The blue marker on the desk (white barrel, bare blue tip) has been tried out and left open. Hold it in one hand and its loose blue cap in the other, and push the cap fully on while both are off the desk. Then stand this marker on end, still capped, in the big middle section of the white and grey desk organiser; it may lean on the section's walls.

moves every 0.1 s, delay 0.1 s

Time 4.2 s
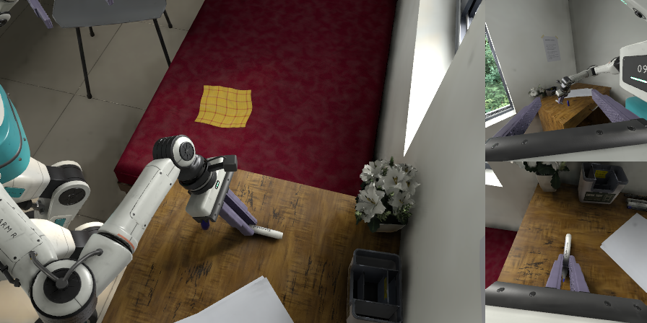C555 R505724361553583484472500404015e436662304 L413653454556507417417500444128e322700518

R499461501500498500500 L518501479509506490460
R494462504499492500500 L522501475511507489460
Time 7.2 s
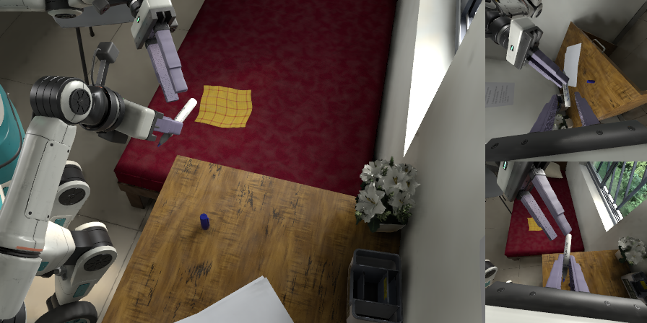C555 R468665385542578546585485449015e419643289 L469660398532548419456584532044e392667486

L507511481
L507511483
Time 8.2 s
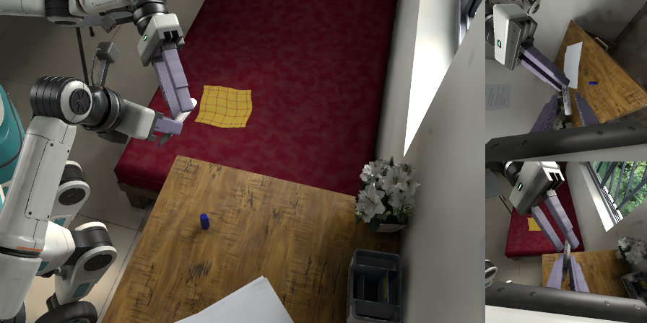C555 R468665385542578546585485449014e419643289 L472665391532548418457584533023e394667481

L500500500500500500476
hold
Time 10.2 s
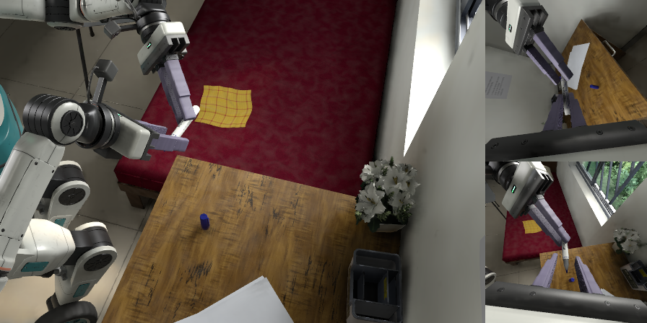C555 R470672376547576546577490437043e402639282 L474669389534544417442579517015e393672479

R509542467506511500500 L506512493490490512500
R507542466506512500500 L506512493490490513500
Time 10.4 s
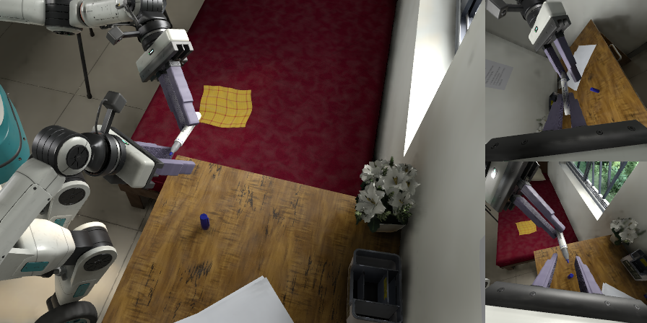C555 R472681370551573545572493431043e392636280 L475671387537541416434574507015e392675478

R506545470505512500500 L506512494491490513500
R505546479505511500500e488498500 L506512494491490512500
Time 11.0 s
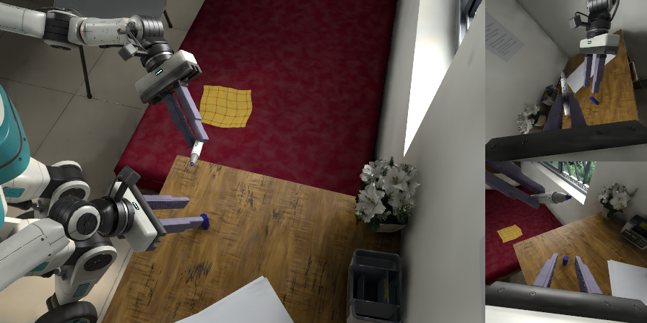C555 R475705360559569541556500417043e386637279 L479679383544534417418552478015e389683474

R500502500 L503504498497496505500
R500500501500500500500
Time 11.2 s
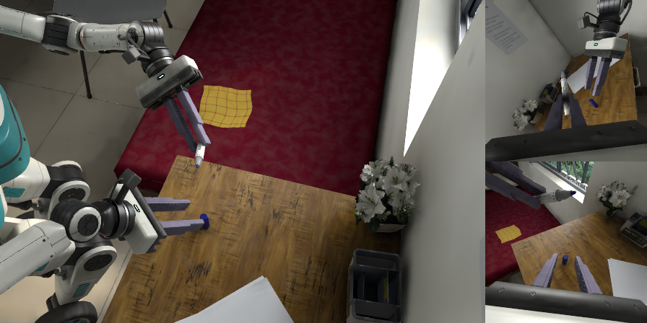C555 R475706360560569540556500417043e387637279 L480680382546534418417548474015e388684473

L500501500
hold
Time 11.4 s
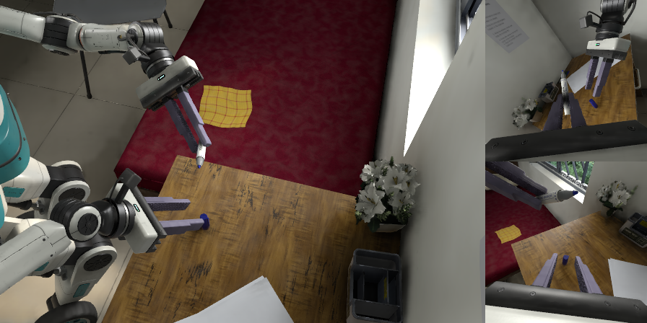C555 R475706360560569540556500417043e387637279 L480680382546534418416548473015e388684473

hold
L500500500499500500500
hold
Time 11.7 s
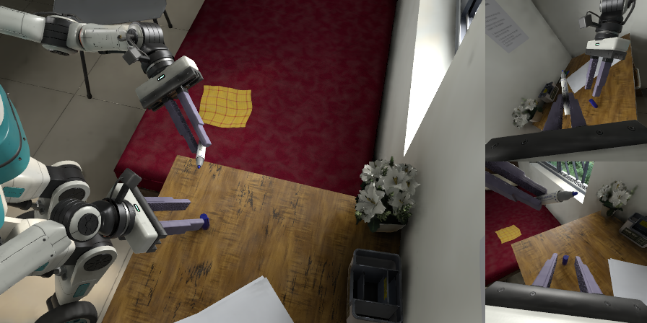C555 R475706360560569540556500417043e387637279 L480680382546534418416548473015e388684473

hold
R506510503
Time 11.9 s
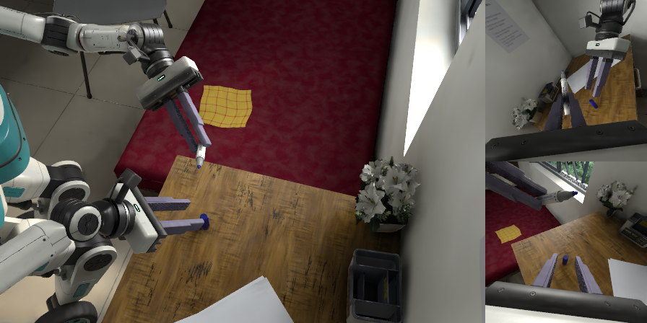C555 R475706360560569540556500417043e387637279 L480680382546533418416548473015e388685473

R512520507
R512523508
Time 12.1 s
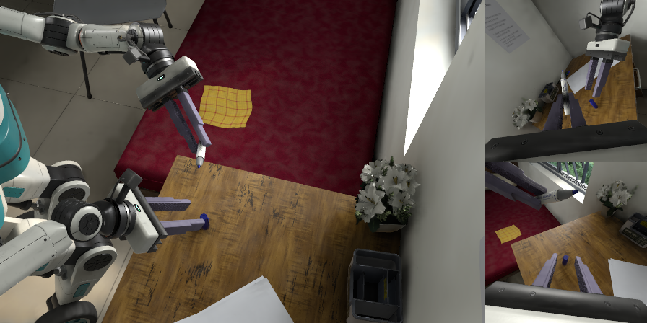C555 R476709361560569540556500417043e392639280 L480680382546533418416548473015e388685473

R508521506
R506519504
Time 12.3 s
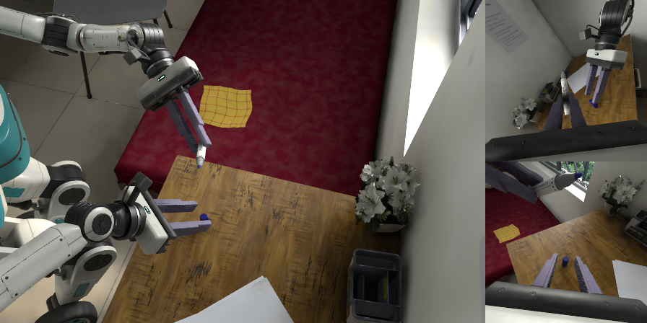C555 R479714363560569540556500417043e396641280 L480680382546533418416548473015e388685473

R505517503
R503510501
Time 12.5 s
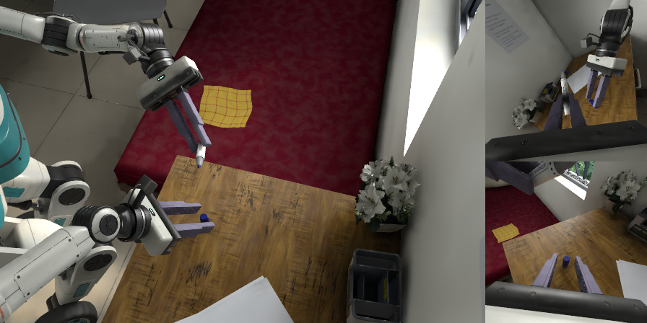C555 R480718363560569540556500417043e399643281 L480680382546533418416548473015e388685473

hold
hold
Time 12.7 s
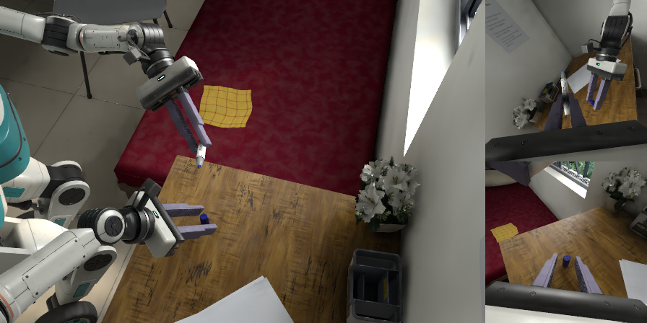C555 R481719364560569540556500417043e399643281 L480680382546533418416548473015e388685473

R500500500500500500460
R500500500500500500460
R500500500500500500460
hold
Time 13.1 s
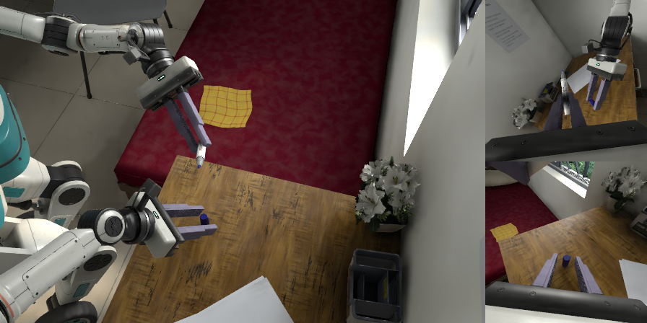C555 R481719364560569540556500417043e399643281 L480680382546533418416548473015e388685473

R500500500500500500463
hold
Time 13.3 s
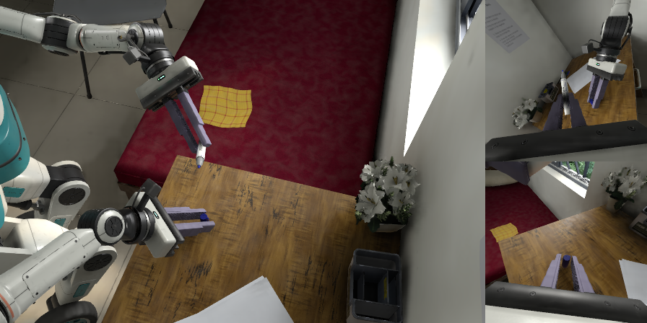C555 R481719364560569540556500417017e399643281 L480680382546533418416548473015e388685473

hold
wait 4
R500482500 L500502503501499504500
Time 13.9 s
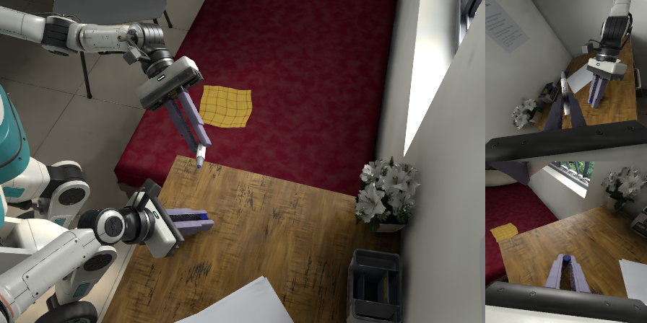C555 R481719364560569540556500417017e399643281 L480680382546533418416548473015e388685473

R500465500501500501500 L500504507501498507500
R502468501507502503500 L500505508500498508500
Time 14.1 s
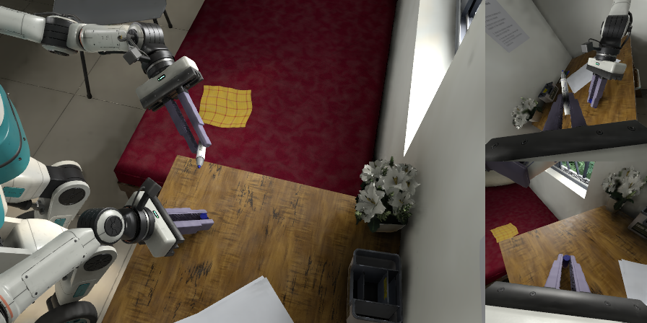C555 R481714364560569540556500417017e397641280 L480680383545536418415545473015e389683473

R505480503514505505500 L501506508500498509500
R508485503517506507500 L501507507500498509500
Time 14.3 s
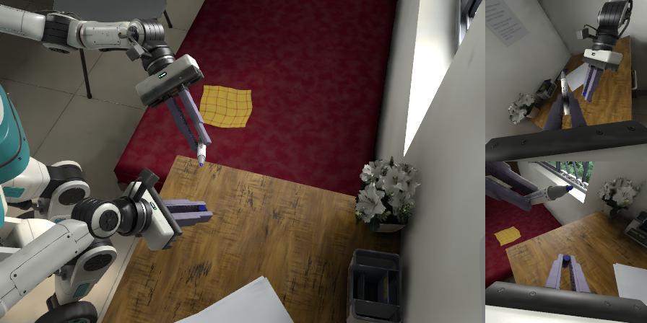C555 R481708364559568544554508416017e395640280 L480682385544538419413540471015e389683474

R508485502517506507500e494500499 L501506507501498509500
R508485501517506507500 L501506508501498509500
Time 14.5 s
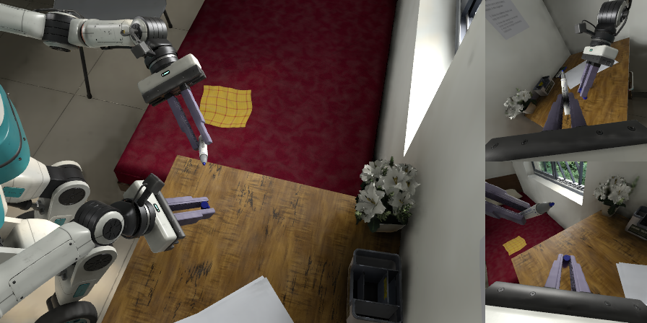C555 R483705365557566550549521416017e393639280 L480683387543541419411534470015e390681474

R508484501517506507500 L501505507500498509500
R508484500517506507500 L500505507500498509500
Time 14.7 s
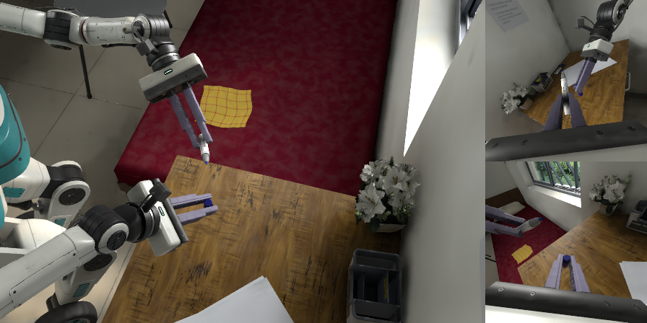C555 R485702365556562555544535417017e393639280 L480684388541545420409527469015e390680474

R509485499517506506500 L500506507501498509500
R509486499517506507500 L501507506501498509500
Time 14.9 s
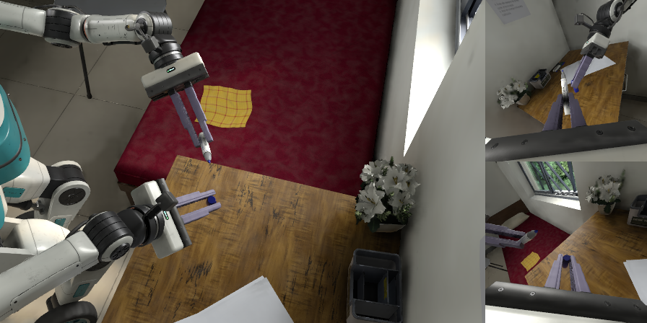C555 R486698365555558560538547420017e391640279 L480686390539547421408521467015e391679475

R508485499517506507500 L501507506500498509500
R508485499517505507500 L501506506500498508500
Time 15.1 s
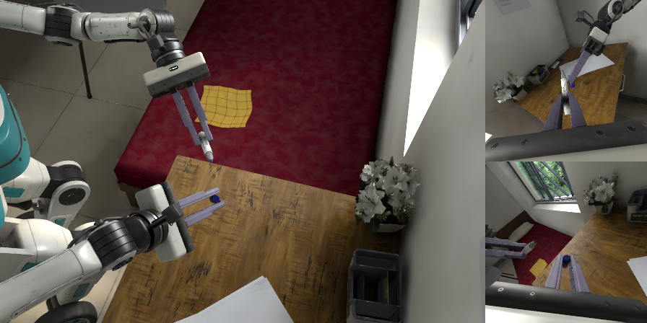C555 R488695364555552565532559425017e391643279 L481687391537550422407515466015e392677474

R509485500518505507500 L500506506501498508500
R509485501518506507500 L501508505501498509500
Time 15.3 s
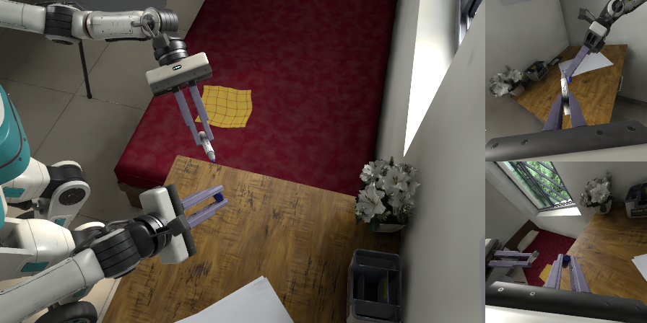C555 R490692364555547569526569433017e390647279 L481688393535552422407509465015e392676474

R508485502517506507500 L501508505500498509500
R507485505516506507500 L501507505500498508500
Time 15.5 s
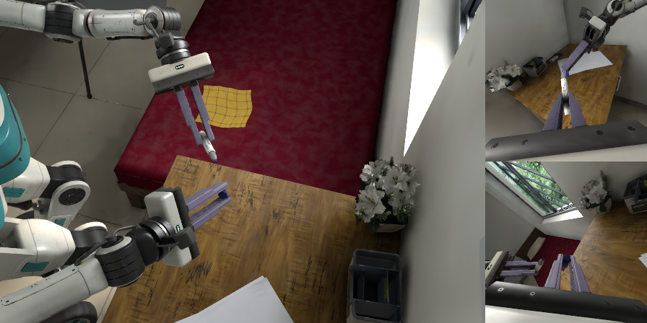C555 R492688364556540572519579442017e390649279 L481690394532555423407503463015e393674473

R506485508516506507500 L501505504501498507500
R503488510516505506500 L501503502501499504500
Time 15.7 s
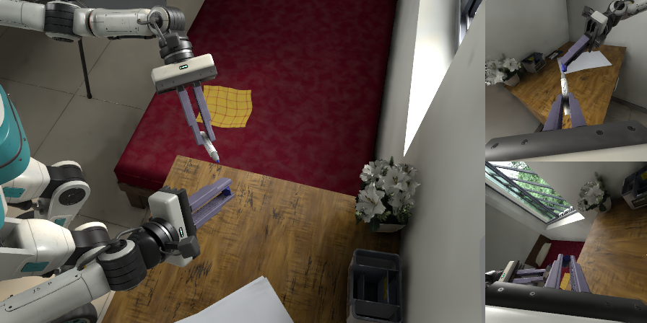C555 R494685366557535574512586451017e390651279 L481692395530557423408497462015e394673472

R501491510514504505500 L500502501500500502500
R500495507508503503500
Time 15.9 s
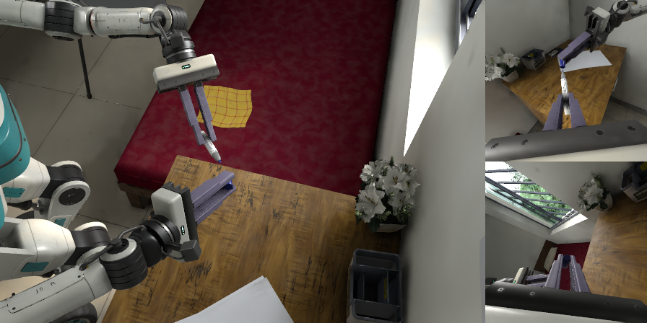C555 R494683368559528576506592461017e391653279 L481692395529558424408495462015e394672472

R499498504504501502500
hold
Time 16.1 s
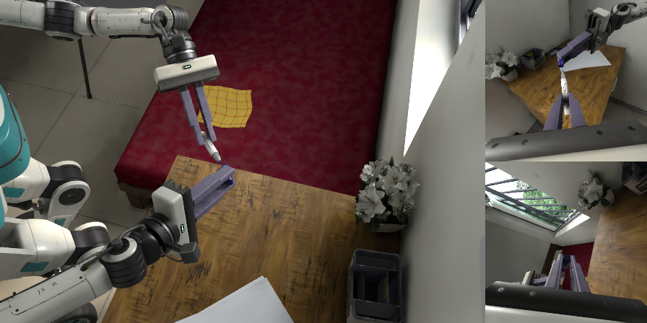C555 R494682369559526576504594466017e391653279 L481692395528558424408495462015e394672472

hold
hold
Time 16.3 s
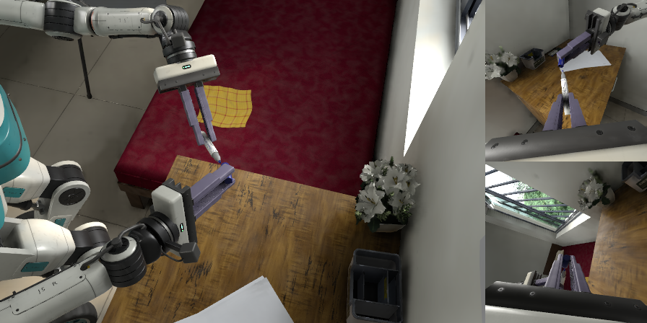C555 R494682369559525577503594467017e391654279 L481692395528558424408495462015e394672472

hold
R495502507499501500500
R490505514
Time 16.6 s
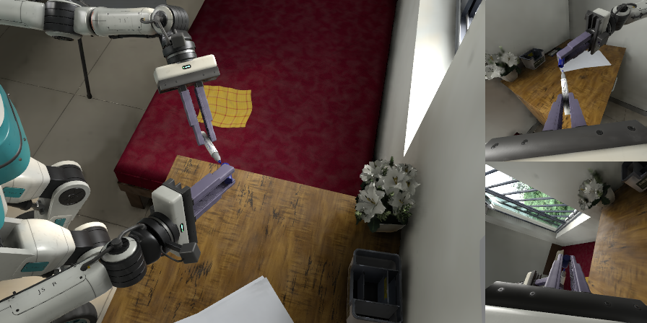C555 R494682369559525576503594466017e391653279 L481692395528558424408495462015e394672472

R490505515
R492504512
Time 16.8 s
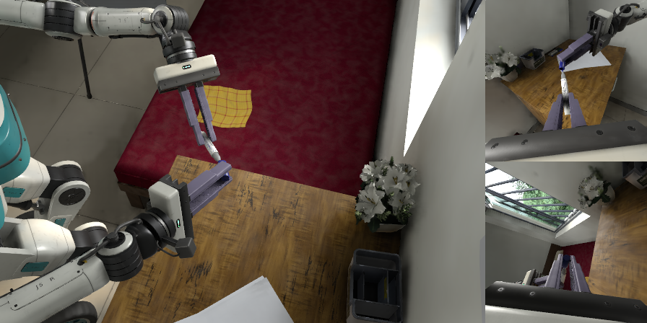C555 R491683373560526576503594466017e391652279 L481692395528558424408495462015e394672472

R495503508
R497503506
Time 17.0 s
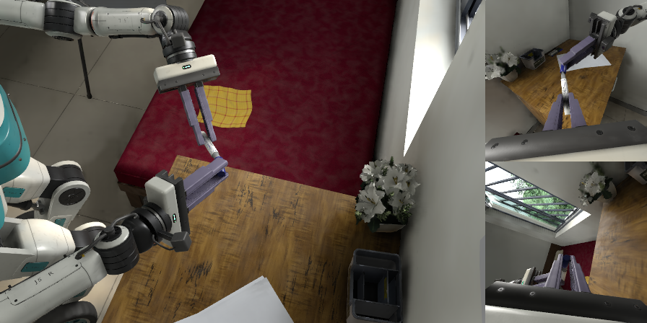C555 R490684375560526576503594466017e391651279 L481692395528558424408495462015e394672472

R499502504
R501501504500498500500
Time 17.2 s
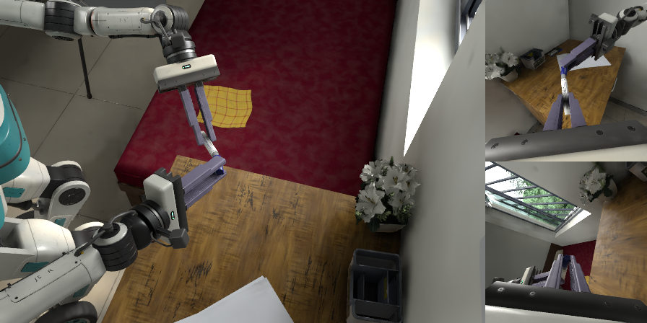C555 R490684376560526575503594466017e392651279 L481692395528558424408495462015e394672472

R503501504499494501500
R503501505499491503500e511506502
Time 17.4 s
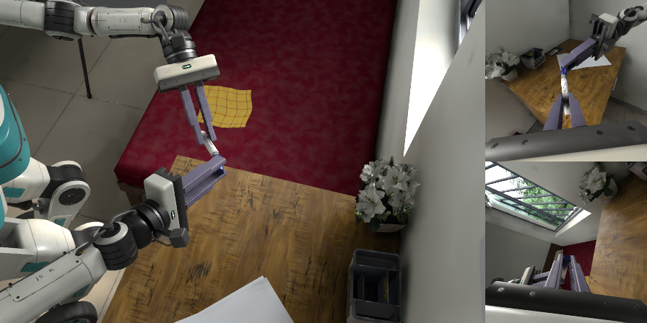C555 R490685377559526577503594465017e393652280 L481692396529558424408495461015e394672472

R502501506499487505500 L500500498500500500500
R500502505499485506500 L499500499
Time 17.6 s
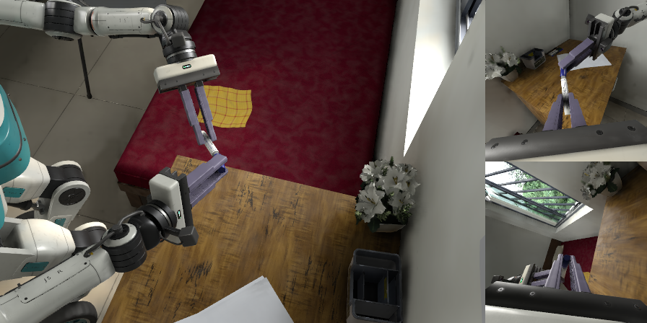C555 R490685378551528581504594465017e397653280 L481692395529558424408495461015e394672472

R498502506499490504500
R497502506
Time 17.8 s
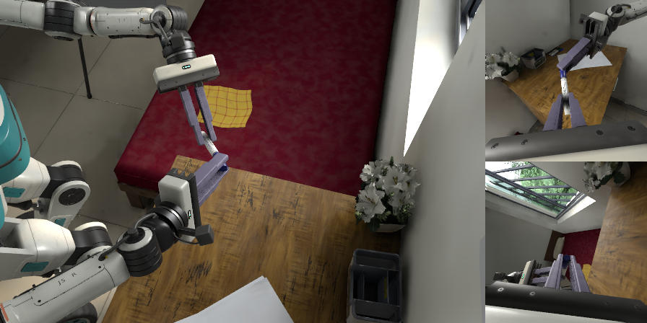C555 R490685379541531586503593465017e400653281 L481692395529558424408495461015e394672472

R498501504 L500500500
hold
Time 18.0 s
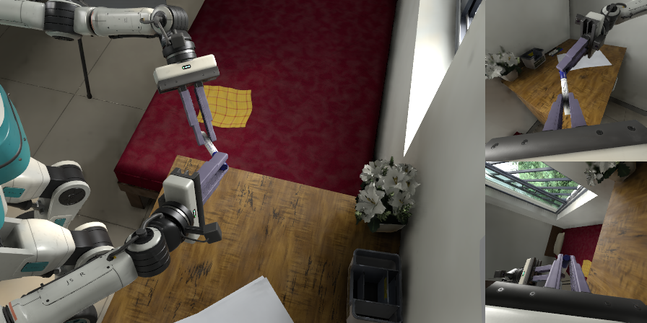C555 R490686380541532586503593464017e401653281 L481692396529558424408495461015e394672472

hold
hold
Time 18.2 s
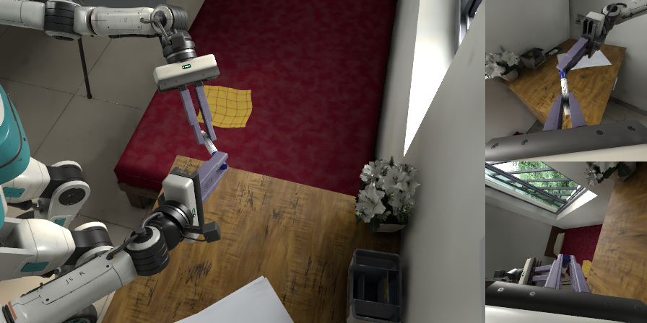C555 R490686380541532586503593464017e401653281 L481693396529558424408495461015e394672472

R496502508500499500500 L500499498498500499500
R493505514500498500500 L501498498497500499500
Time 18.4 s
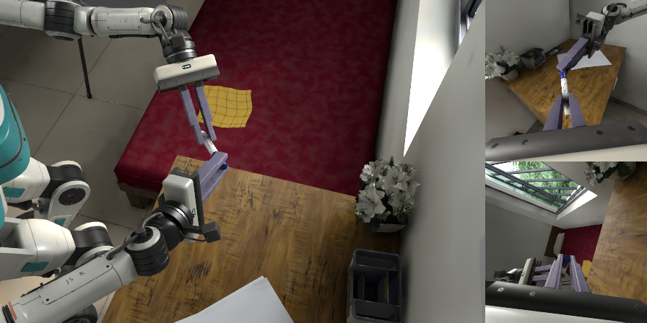C555 R490686380541531586503593464017e401653281 L481693396529558424408495461015e394673473

R490506517500497501500 L500497496496500499500
R488507518500496502500 L501495492496500498500
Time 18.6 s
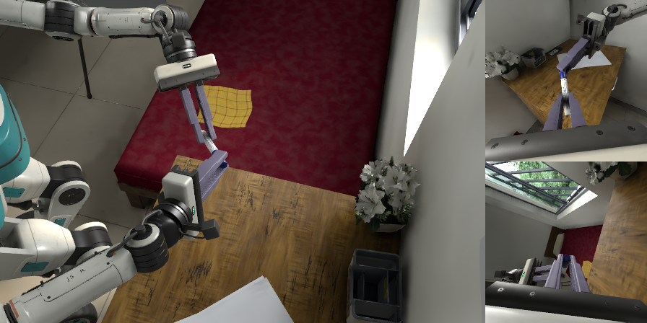C555 R490687382541531585504593464017e401653282 L481694397529557423408494461015e393674474

R489506517
R490504513
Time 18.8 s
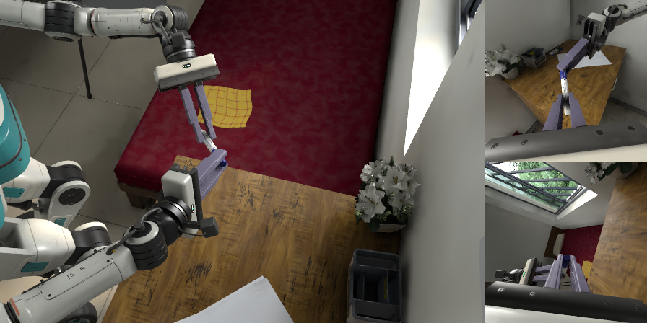C555 R490687383542531585503593464017e402653282 L481694398529557423408494461015e393674474

R495500502500496501500 L501492488499501499500
R499497493500498501500 L501492488500500499500
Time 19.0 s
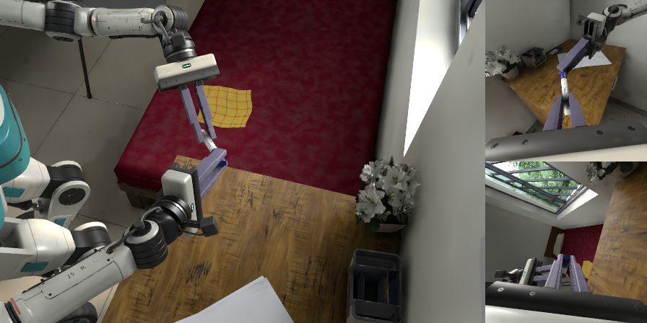C555 R489687382541531586504593464016e402653282 L481694397528558423408494462015e393674474

R502496491 L502494491500500499500
R503497492500500500500 L501497496500500500500
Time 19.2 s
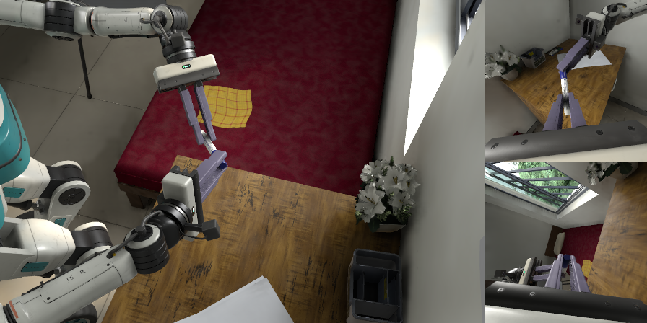C555 R490686380540532586503593464016e401653281 L481692395529558424408495461015e394673473

hold
hold
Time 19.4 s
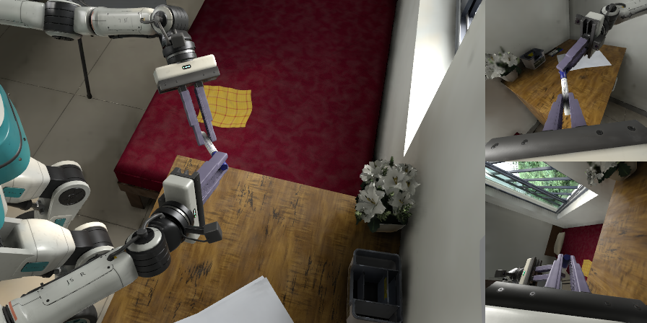C555 R490685379540531586504593464016e401653281 L481692395529558424408495461015e394672472

hold
R502498495
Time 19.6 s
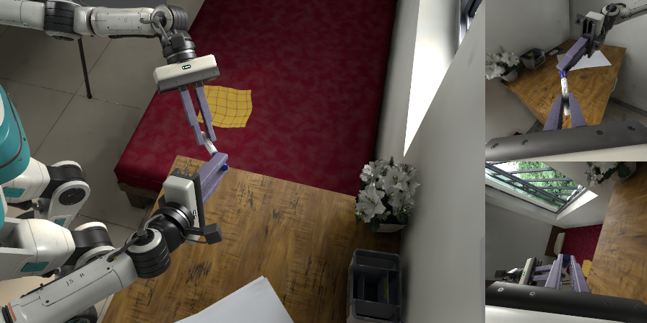C555 R490685379540531586504593464016e401653281 L481692395529558424408495461015e394672472

R504497490500501500500
R504495487500506498500e486506497
